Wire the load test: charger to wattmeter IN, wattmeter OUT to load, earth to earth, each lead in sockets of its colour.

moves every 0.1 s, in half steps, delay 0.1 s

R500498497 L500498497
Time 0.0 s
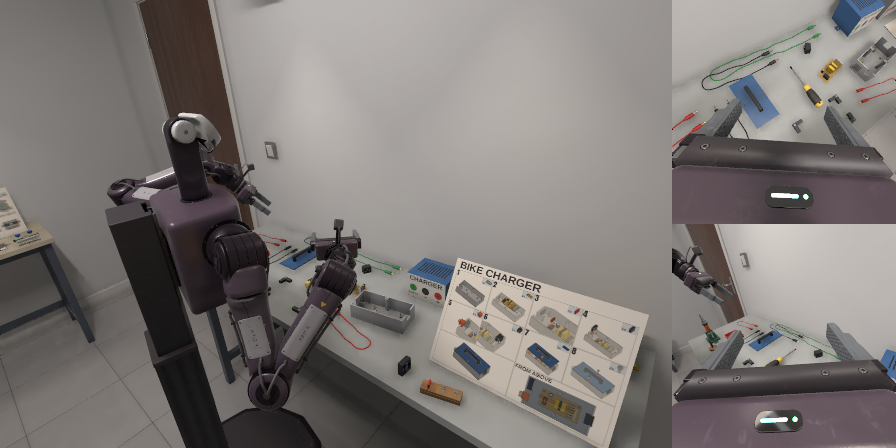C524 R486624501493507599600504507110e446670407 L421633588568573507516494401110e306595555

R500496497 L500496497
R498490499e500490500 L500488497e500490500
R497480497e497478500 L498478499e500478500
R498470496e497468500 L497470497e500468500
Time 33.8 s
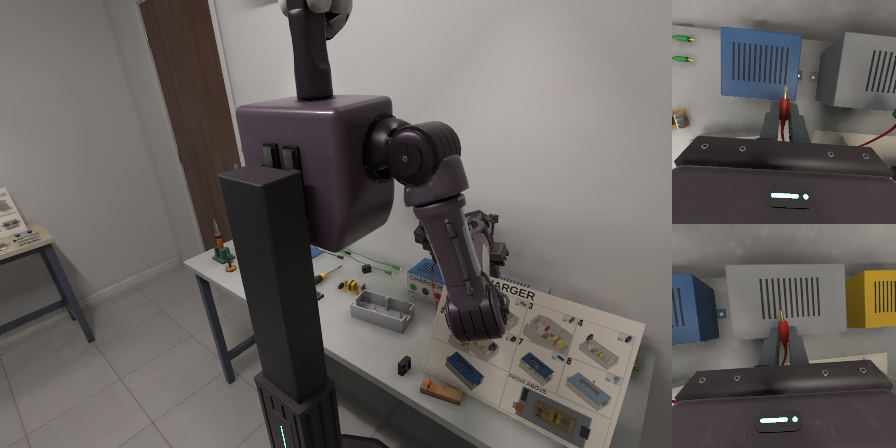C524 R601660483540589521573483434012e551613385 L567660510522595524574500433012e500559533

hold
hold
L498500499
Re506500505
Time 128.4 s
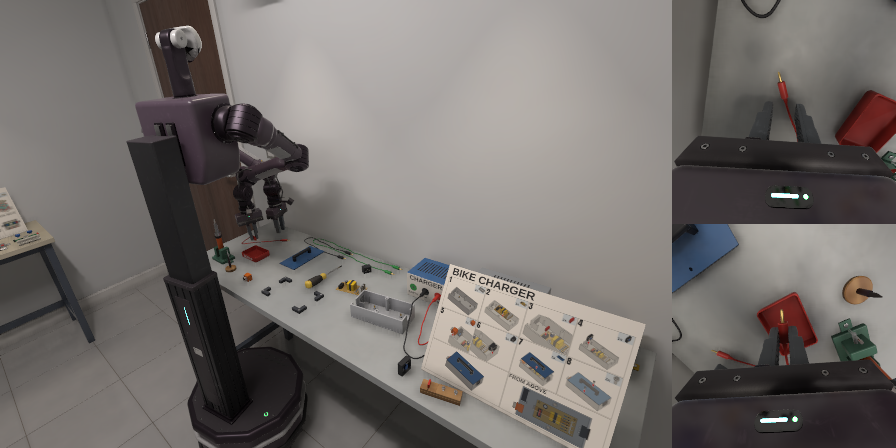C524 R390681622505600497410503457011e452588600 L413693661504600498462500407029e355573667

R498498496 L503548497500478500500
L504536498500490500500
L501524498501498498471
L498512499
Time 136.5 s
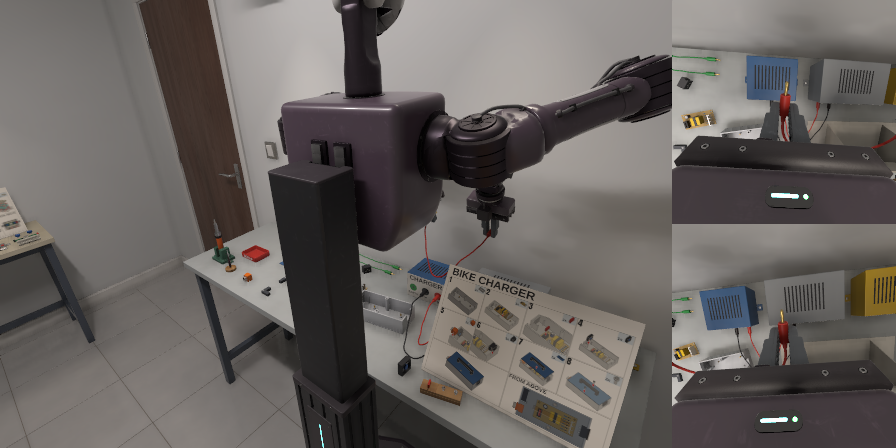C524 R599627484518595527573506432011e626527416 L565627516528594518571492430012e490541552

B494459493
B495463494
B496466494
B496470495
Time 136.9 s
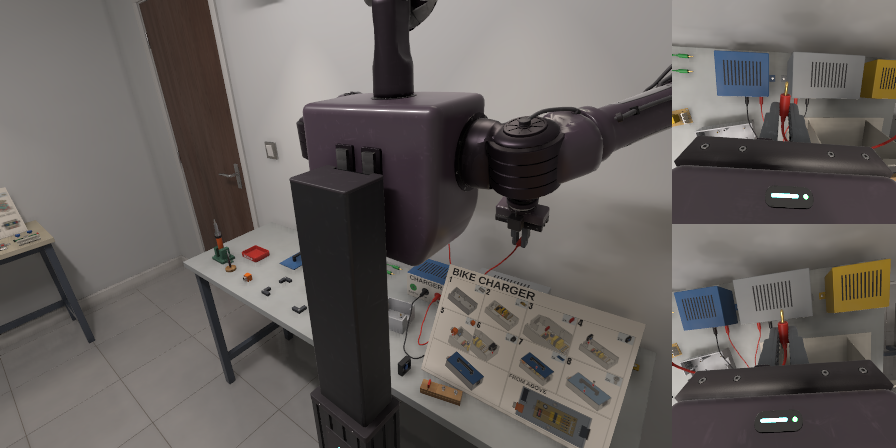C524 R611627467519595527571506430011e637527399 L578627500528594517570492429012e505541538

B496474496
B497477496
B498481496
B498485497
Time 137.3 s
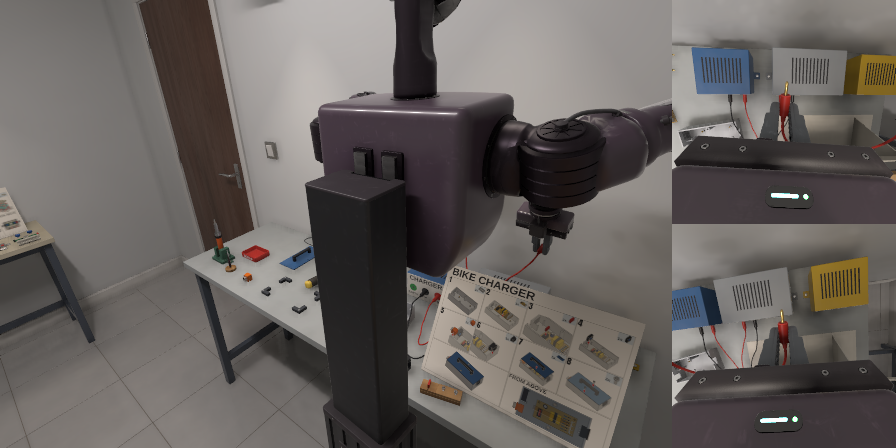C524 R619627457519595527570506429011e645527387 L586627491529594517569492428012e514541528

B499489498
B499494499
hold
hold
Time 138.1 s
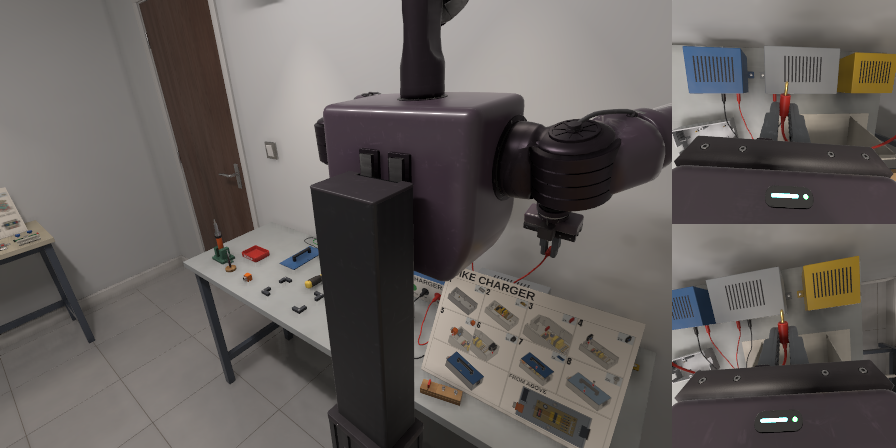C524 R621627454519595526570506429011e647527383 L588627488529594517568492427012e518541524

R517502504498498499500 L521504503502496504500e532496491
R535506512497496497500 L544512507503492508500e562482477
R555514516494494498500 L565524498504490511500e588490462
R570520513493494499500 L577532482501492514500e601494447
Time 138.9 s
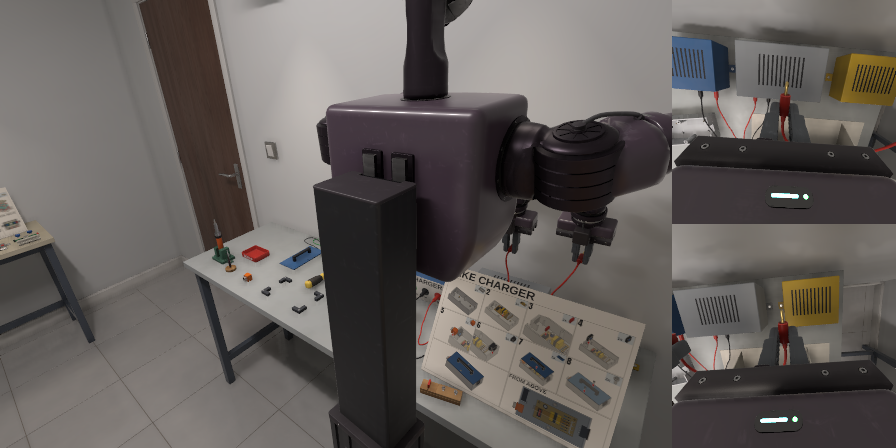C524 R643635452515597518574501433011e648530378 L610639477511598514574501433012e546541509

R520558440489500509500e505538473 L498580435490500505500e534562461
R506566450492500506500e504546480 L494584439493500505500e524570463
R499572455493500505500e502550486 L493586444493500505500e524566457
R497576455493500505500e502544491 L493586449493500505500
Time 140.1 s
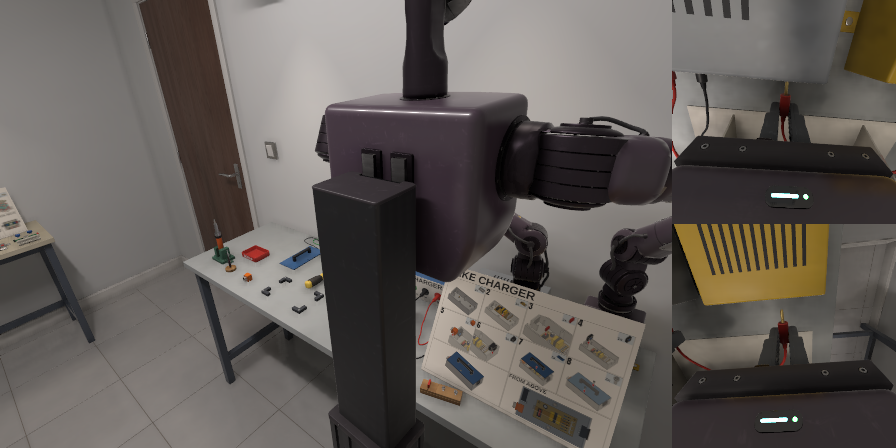C524 R646682424503600504574500433011e649557369 L610692455503600504574501433012e556577484

R497516497e496520505 L496522499
hold
R497498500
hold
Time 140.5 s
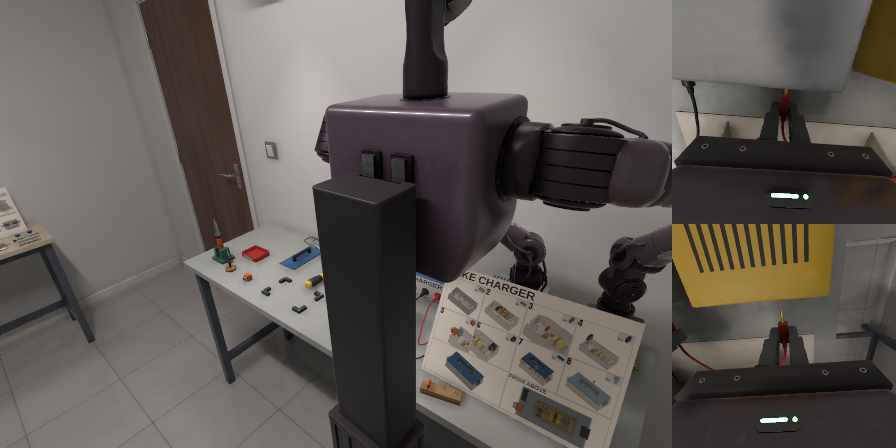C524 R646685424503600504574500433011e648561370 L610696455504600505574500433012e555582481

hold
hold
L497498503
R497496503 L496498505
hold
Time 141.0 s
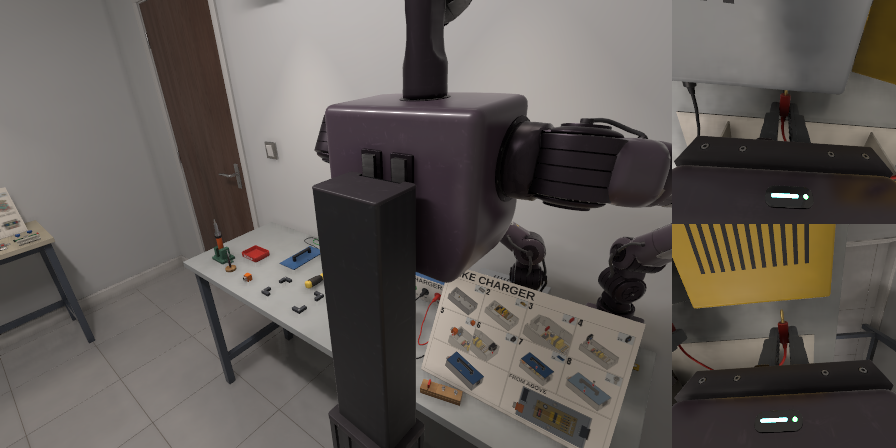C524 R646685424503600504574500433011e648561370 L610696455504600505574500433012e555582481

hold
hold
hold
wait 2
Le487520497
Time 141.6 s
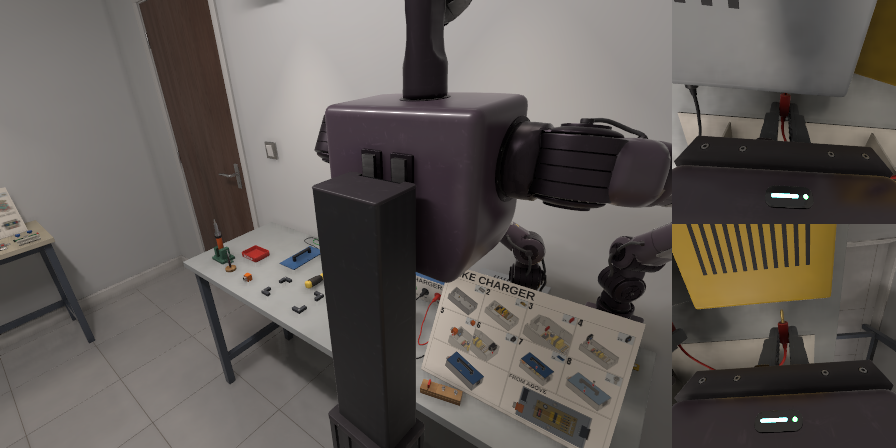C524 R646685425504600504574500433011e648561370 L610696456504600505574500433012e555582481

Le476534498
Le476536498
L497498500e476536495
Le475536492
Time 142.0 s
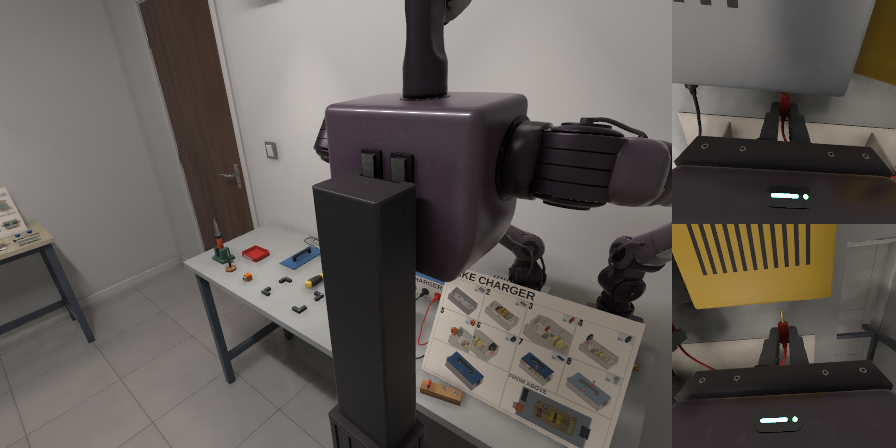C524 R646685425504600504574500433011e648561370 L610696456504600505574501433012e551587482

Le475534489
Le474532488
L497498497498500499500e475532486
Le473532485
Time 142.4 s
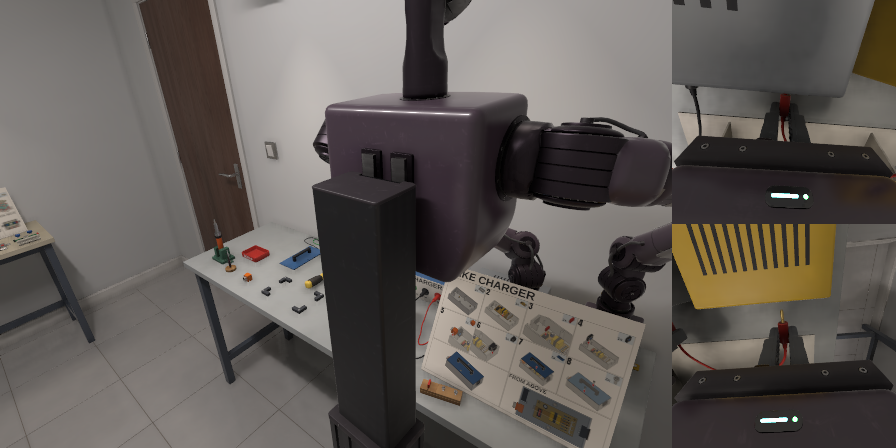C524 R646685425504600504574500433011e648561370 L610696456503600504574501433012e544595480

L497498500e474530481
Le476528479
Le476528476
Le474528475
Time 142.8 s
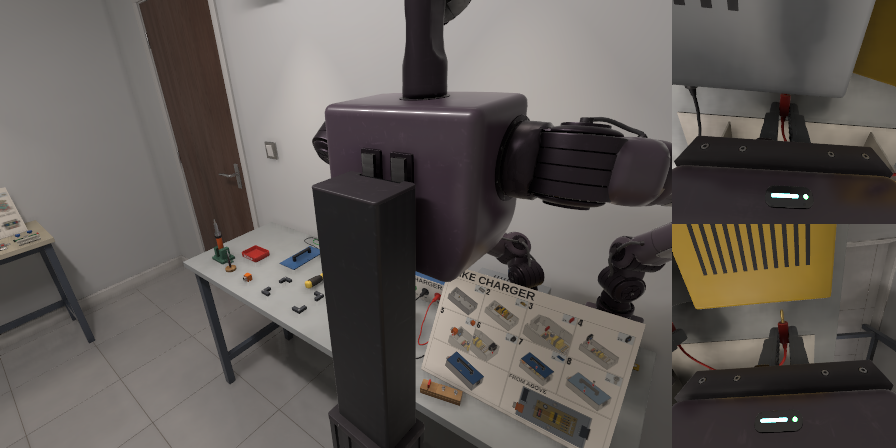C524 R646685425504600504574500433011e648561370 L610696456503600504574500433012e537602477

Le477524475
L499498504e487516481
L502498507500500500500e499504492
L503498508
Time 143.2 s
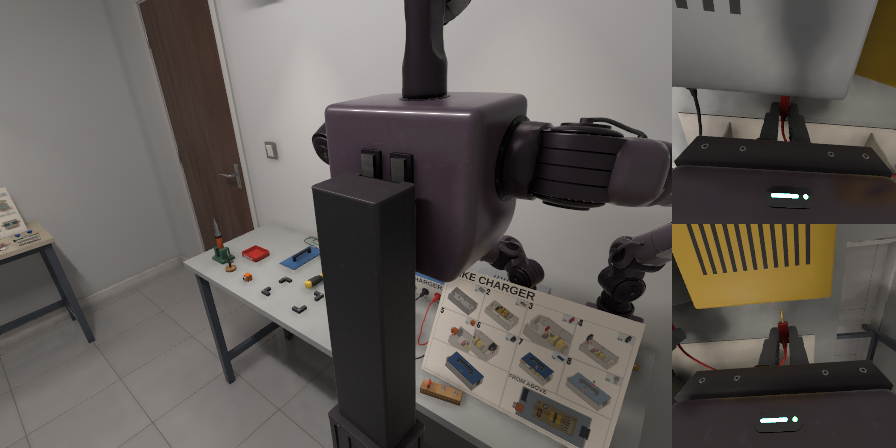C524 R646685425504600504574500433011e648561370 L610696456503600504574500433012e532607472

L505498510
L506496508
L505498507
L505498507
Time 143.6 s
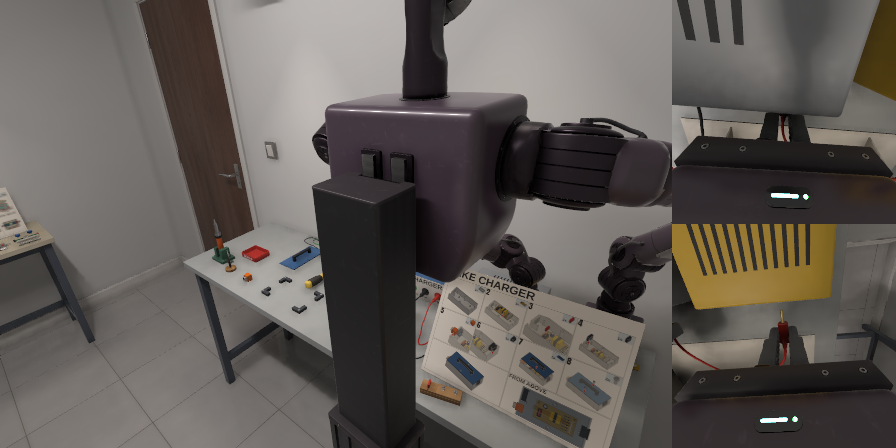C524 R646685425503600504574500433011e648561370 L612696458503600504574500433012e533607472

L505498507
L506498508
L506498511
L506498511
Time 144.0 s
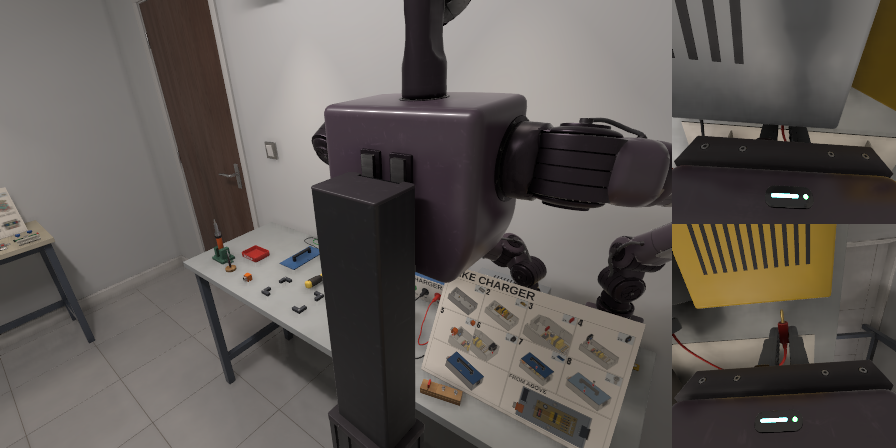C524 R646685425504600504574500433011e648561370 L613696459503600504574501433012e535606472

L506498511
L510498513
L511498515
L511498515
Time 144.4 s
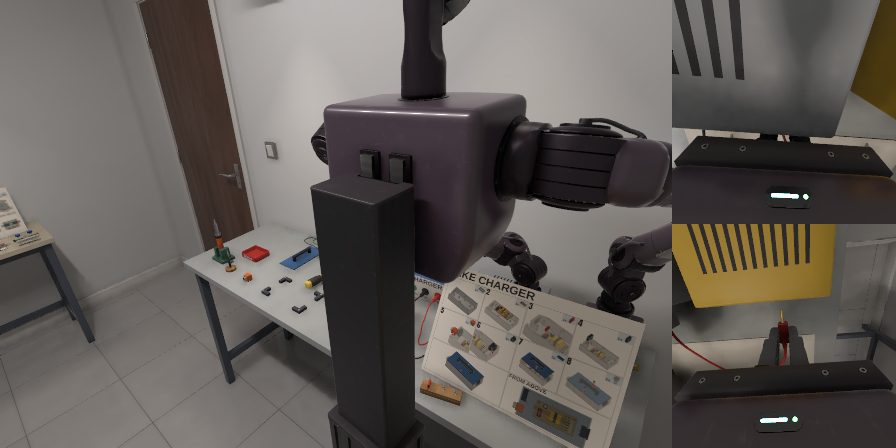C524 R646685424504600504574500433011e648561370 L614696461502600503574501433012e536605472

L513498516
L516498519
L519498524
L500498503501498498500
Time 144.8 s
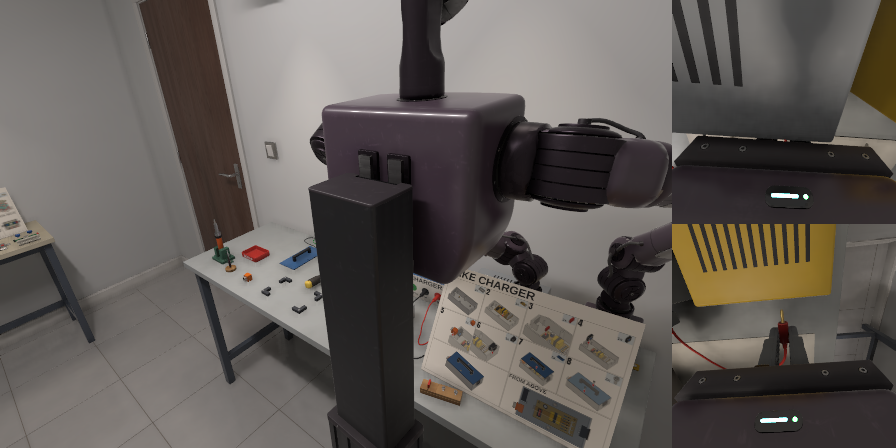C524 R645685424504600505574500433011e648561370 L614696461501600503574501432012e538604472

hold
hold
hold
hold
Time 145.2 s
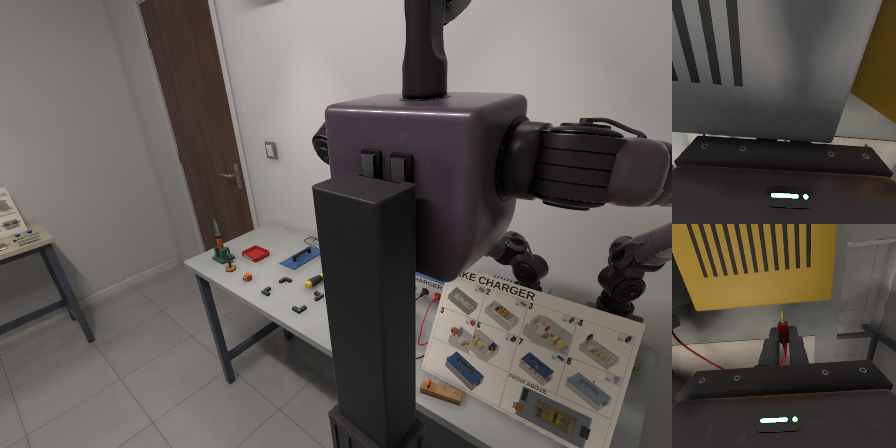C524 R646685425503600504574500433011e648561371 L614696461501600503574501433012e537604472

hold
hold
L497496500501500496500
L496496499501500496516
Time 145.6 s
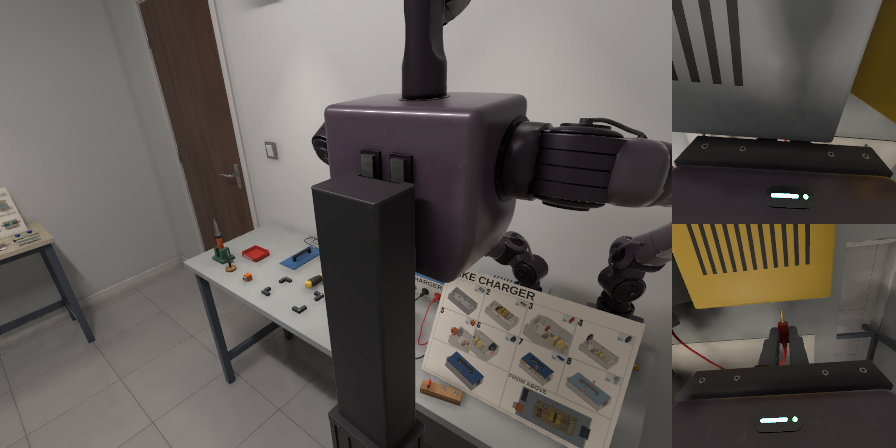C524 R646685425504600504574500433011e648561370 L614696461502600503574501433012e537604472

L494496498
hold
hold
hold
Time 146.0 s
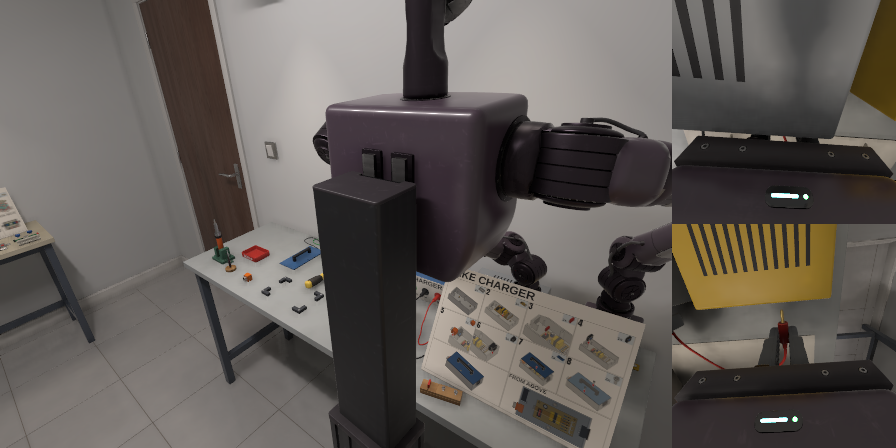C524 R646685425504600504574500433011e648561370 L614696460503600503574500433028e536605473

hold
hold
Le518486507
L498498499e529476515
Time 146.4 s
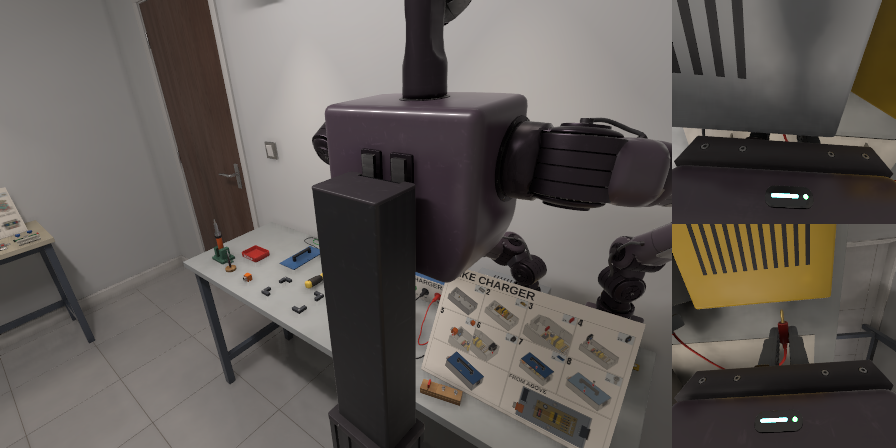C524 R646685425504600504574500433011e648561370 L614696460503600503574500433028e535605473

Le531472516
Le531470513
Le532468512
Le532468509
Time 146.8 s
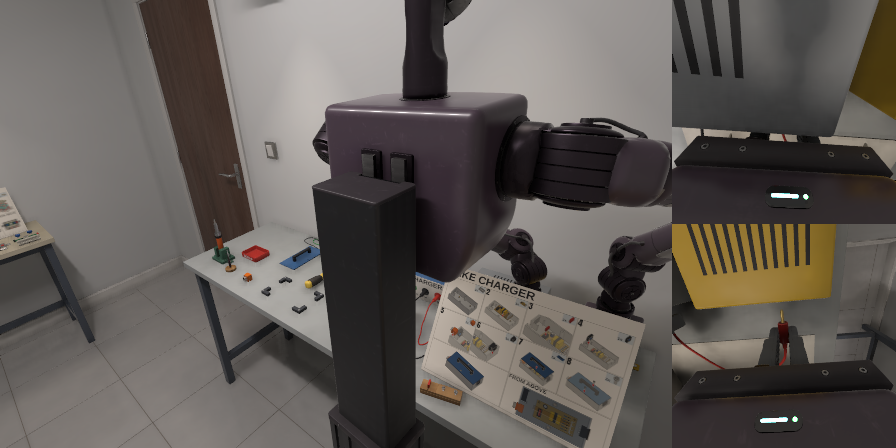C524 R646685425504600504574500433011e648561370 L614696460503600503574500433028e541600476

Le532470506
Le529470504
Le528470501
Le527470499
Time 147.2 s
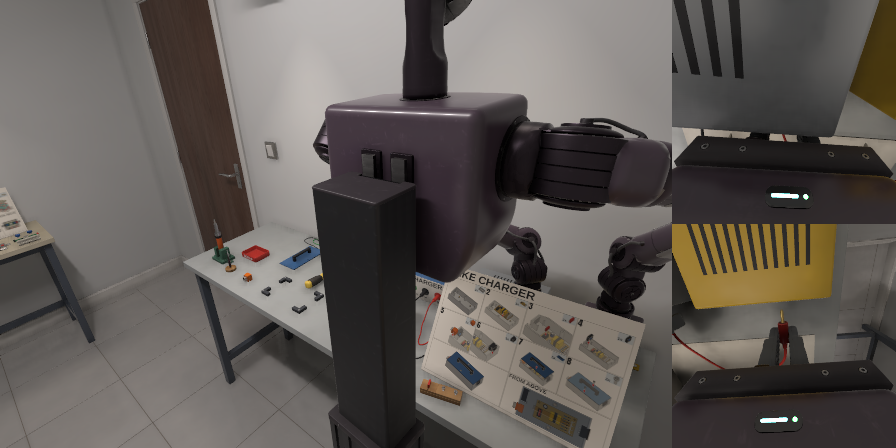C524 R646685425504600504574500433011e648561370 L614696460503600503574500433028e546594479

L496498499e528470498
Le527470497
L496480502
L496456502
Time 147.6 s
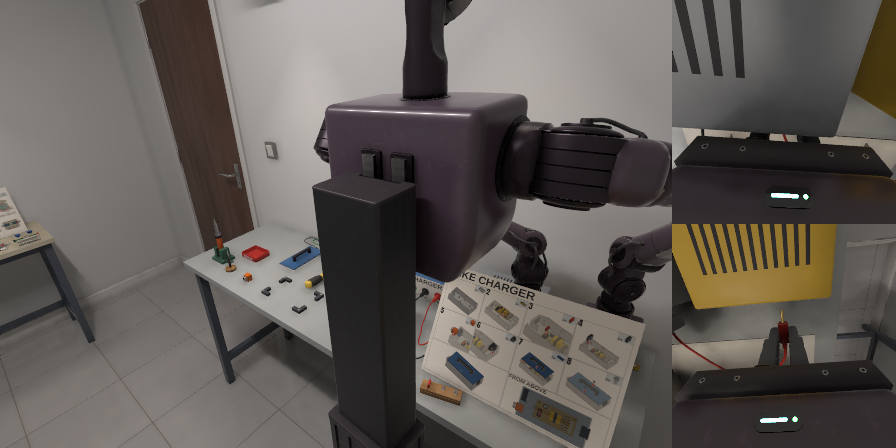C524 R646685425504600504574500433011e648561370 L614696460503600503574500433028e552587480

L496430502e504468535
L497408503e507454541
L497394503e507448541
L497390500502500501500
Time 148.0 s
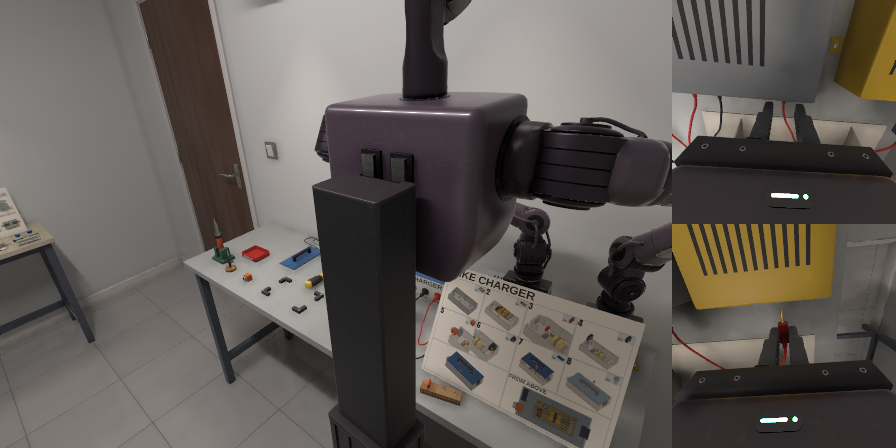C524 R646685425504600504574500433011e648561370 L614679461503600503574500433028e552580489

R488506508 L497390500e509442529
R472516523 L499390502500500500500e516420527
R457526537 L497390503e519404521
R445534545 L496392505500502500500e513398516
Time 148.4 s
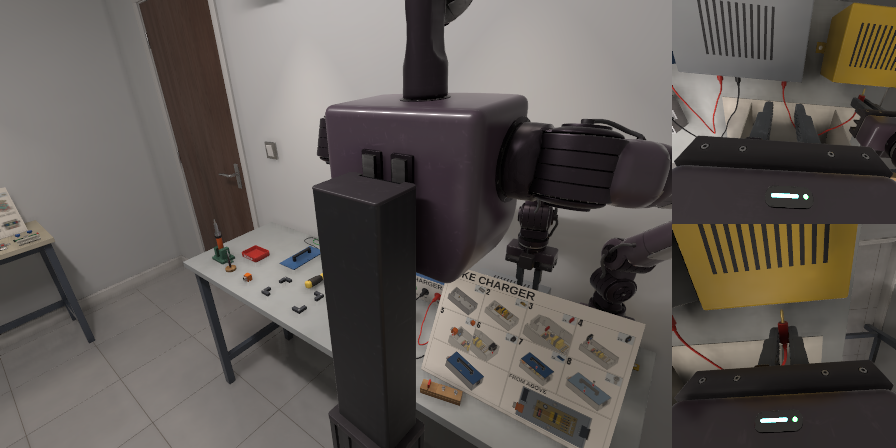C524 R642688428503600504574500433011e648563373 L614654461504600504574500433028e553566497

R452536543 L489398509501516498500e505398515
R470532532 L479412519505534497500e486414525
R486520517 L471438528507550495500
R495508506 L465470531510562495500
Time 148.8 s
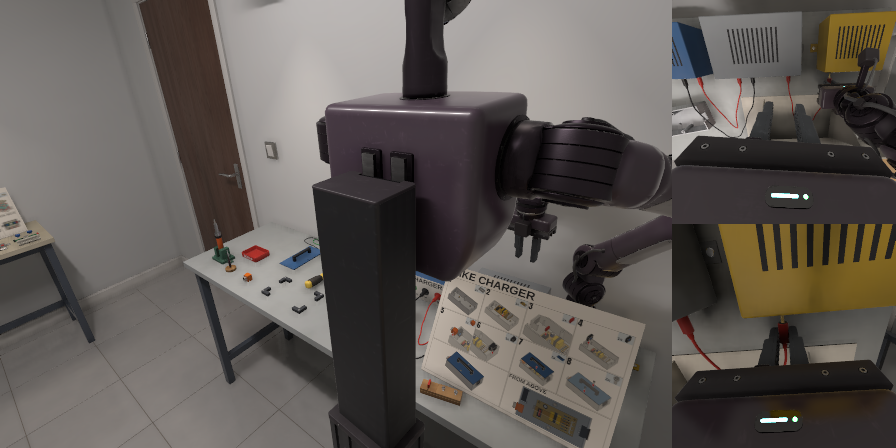C524 R634696437503600504574500433011e644570384 L612634465507600506561500421028e553544502

L464490535514566493500
L464494535514566493500
L464494535515566495500
L461494535518566494500
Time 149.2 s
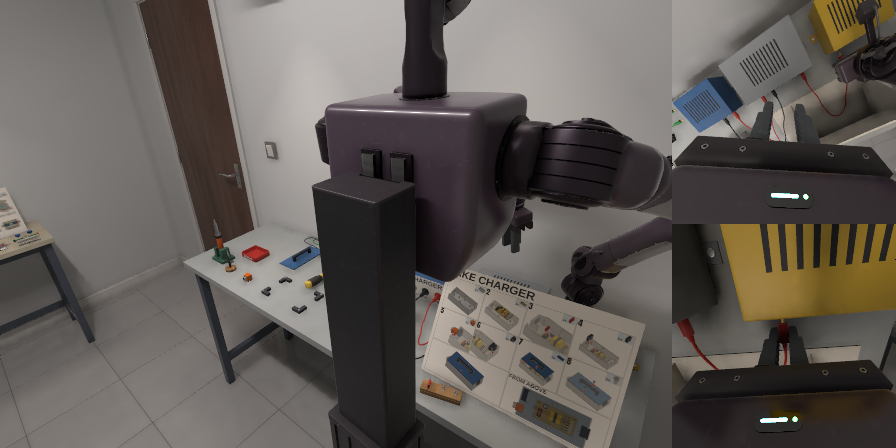C524 R634696437504600504574500433011e644571385 L604631472516598510515508401028e544537510

L461494535520566496500
L463494537521566497500e454470523
L464494535523564498500
L467494532521560500500
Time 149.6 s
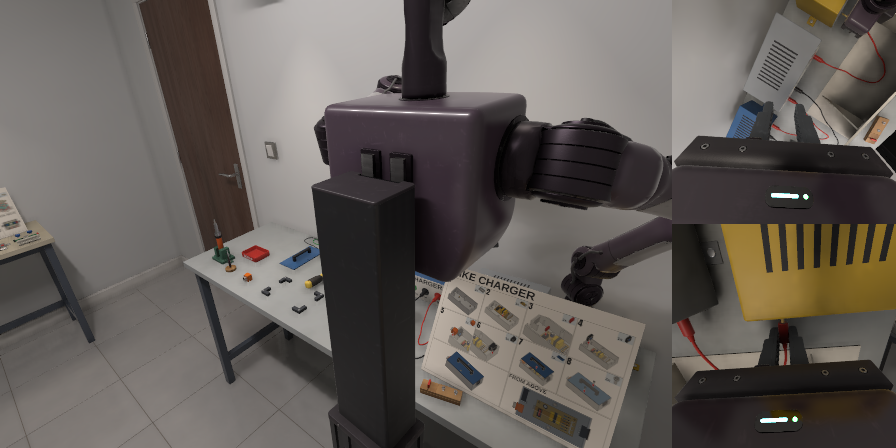C524 R634696437504600504574500433011e644571385 L596630481525596515465523409028e534531516

L472496526518550500500
L479496519514538499500
L485496511508522499500
hold
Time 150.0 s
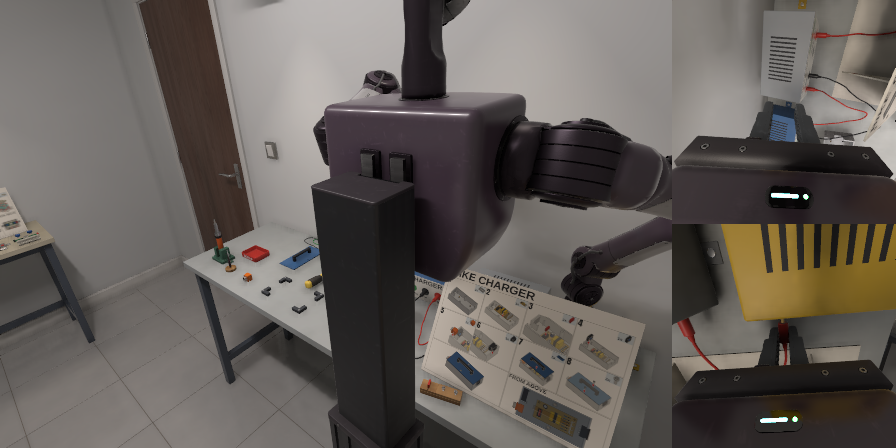C524 R634696437504600504574500433011e644571385 L591629486531593517437534430028e525527520

hold
L498500499500500500500
hold
hold
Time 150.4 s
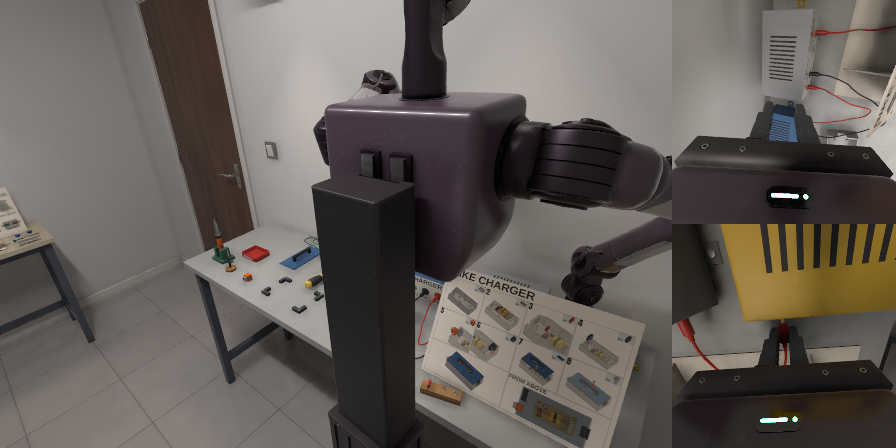C524 R634696437504600504574500433011e644571385 L591629486531593517436534431028e524527520

R497498497
hold
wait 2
R500498500
R503498505
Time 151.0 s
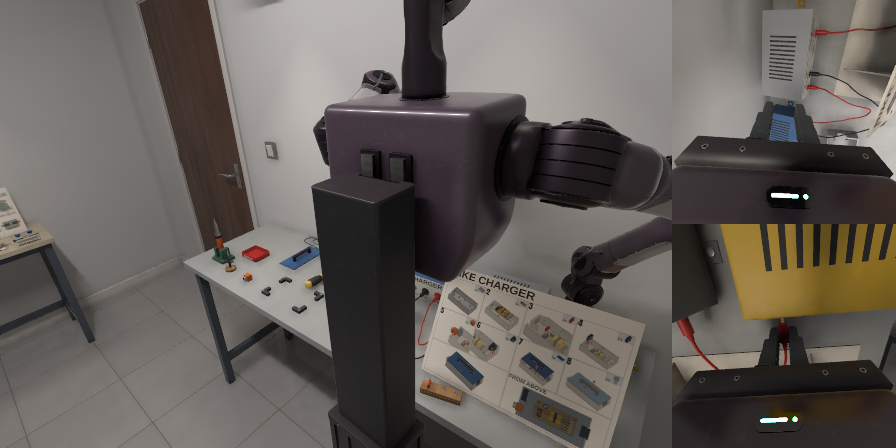C524 R634696437504600504574500433011e644571384 L591629486531593517436534431028e524527520

R505498510
R506498508
R505498507
R506498508500500500500
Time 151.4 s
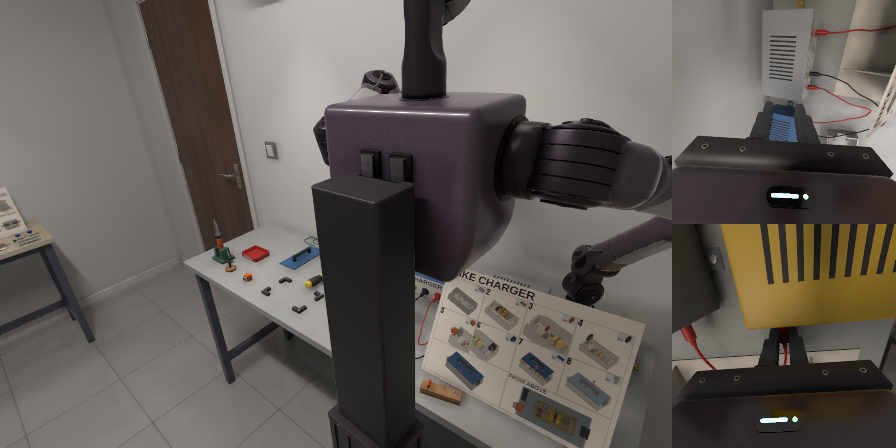C524 R635696438503600504574500433011e644571386 L591629486531593517436534431028e524527520

R506498508
R508498509
R509498511
R509498511
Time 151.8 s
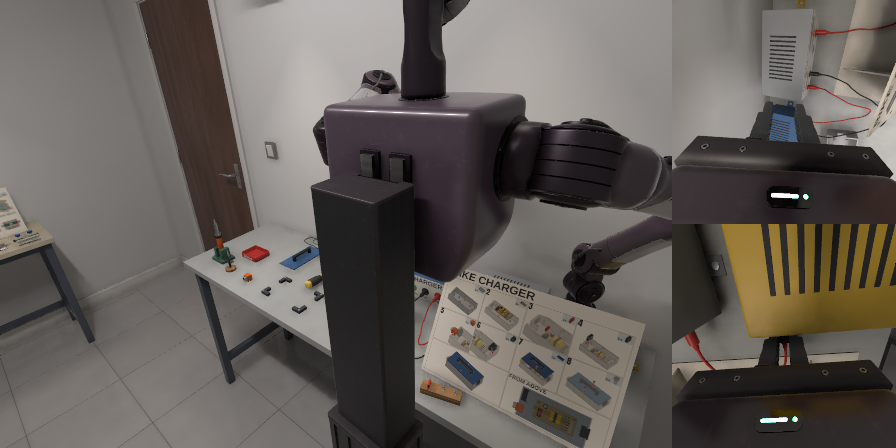C524 R637696440503600504574500433011e643571387 L591629486531593517436534431028e524527520

R511500512
R514500515
R515500516
R515500516
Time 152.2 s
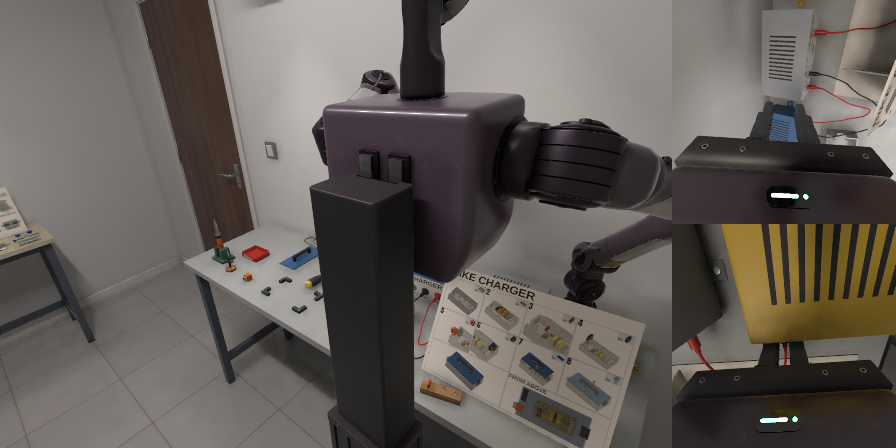C524 R638696441502600503574500433012e643571388 L591629486532593517436534431028e524527520

R517500517
R520500523
R523500525
R502500501503500497500
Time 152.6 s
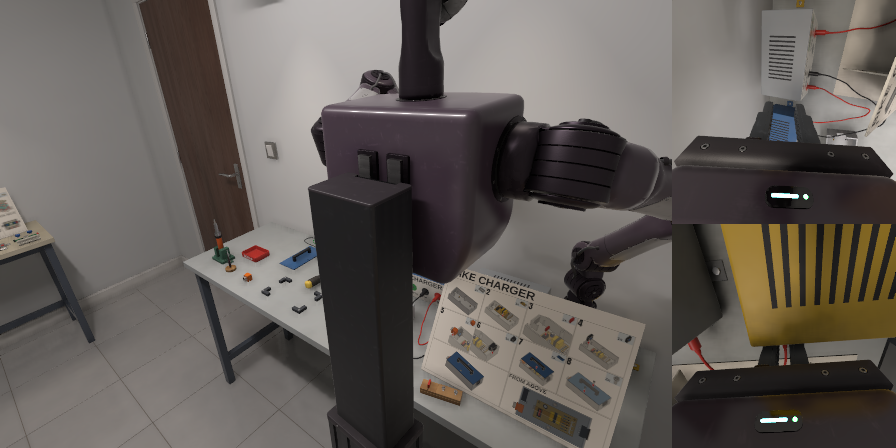C524 R638696441501600502574500433012e642572389 L590629486532593517436534431028e524527520

hold
hold
hold
hold
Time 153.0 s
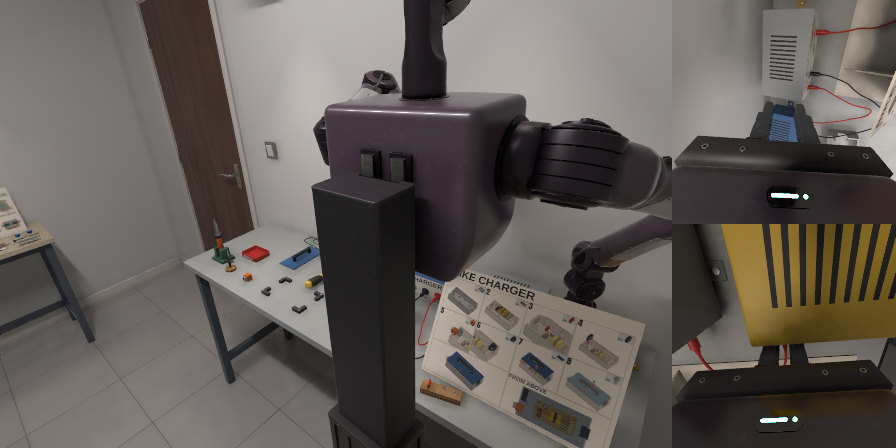C524 R638696441502600502574500433011e643572389 L591629487531593517436534431028e524527520

hold
R498498499503502497500
R495498496504502498517
hold
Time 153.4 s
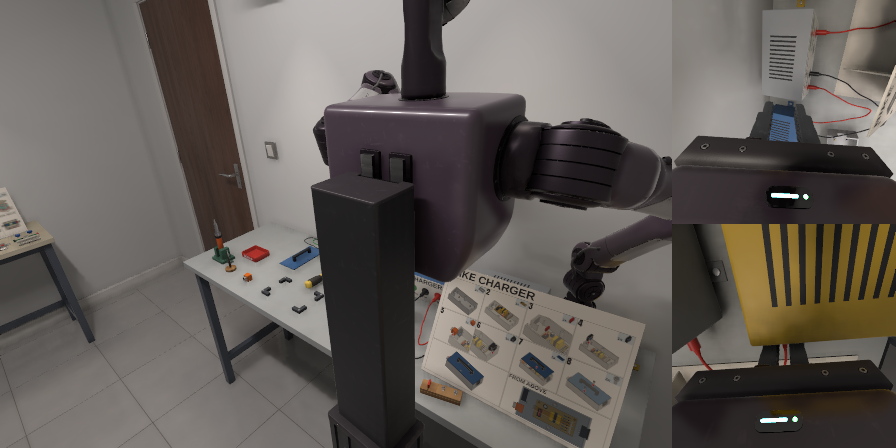C524 R638696441503600503574500433011e643572388 L591629486531593517436534431028e524527520

hold
hold
hold
hold
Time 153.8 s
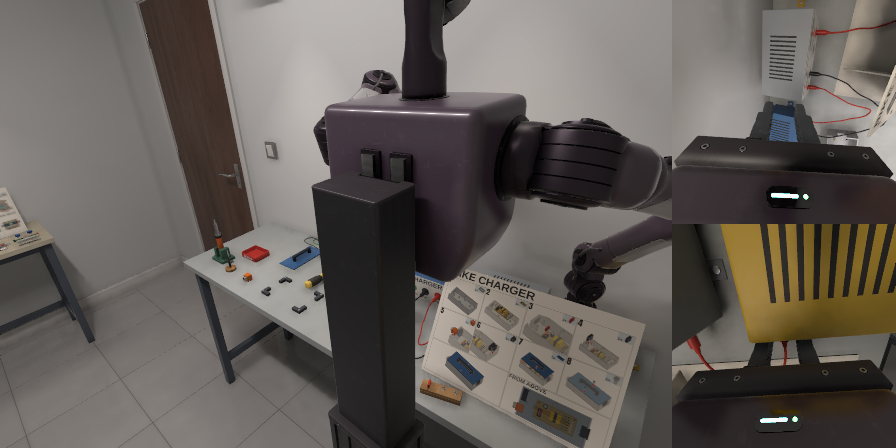C524 R637696440503600504574501433028e643571387 L591629486531593517436534431028e524527520

R498494499
R498474499
R500446500
R498420499
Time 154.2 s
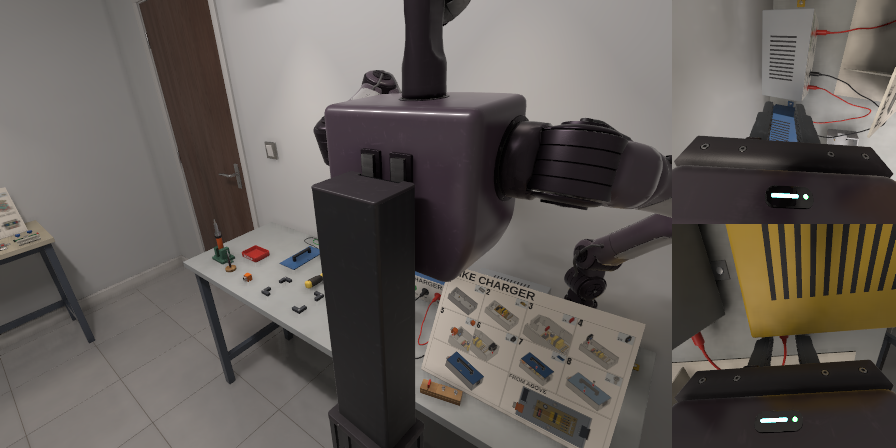C524 R637692440503600504574501433028e644570386 L591629486531593517436534431028e524527520

R497402500
R499394502
R500392500e514442478
R500390500e510442482
